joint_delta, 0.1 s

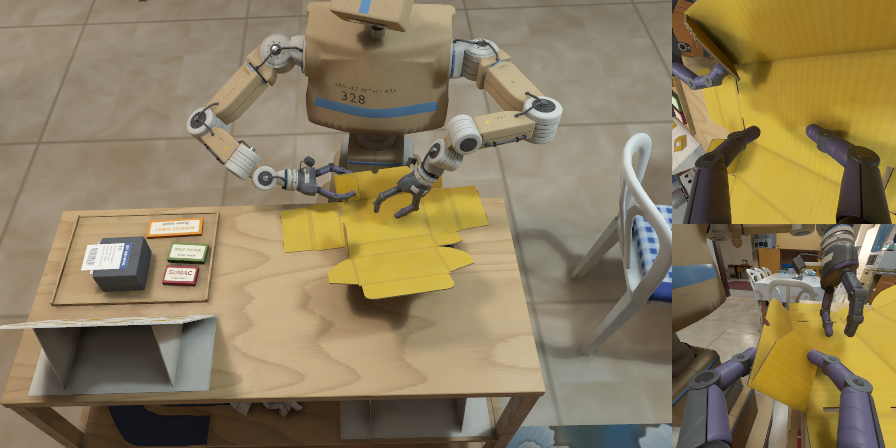R joints 56 46 -57 106 -48 34 139, 341 -61 888, -19 95 -24, 98 20 0, 55, tips 0 -36 146, 0 35 147. L joints 101 32 -89 109 -57 5 95, 422 54 876, 15 -55 -82, -20 79 -57, 53, tips 0 34 145, 0 -36 147. Torso joints 369. Base. Camera 1399 56 2163, -58 -9 -81, -10 99 -4

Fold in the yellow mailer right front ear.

R532483489420478535469499t500500500i500499500 L492503497502503495496519t500519501i500499500 B500500500
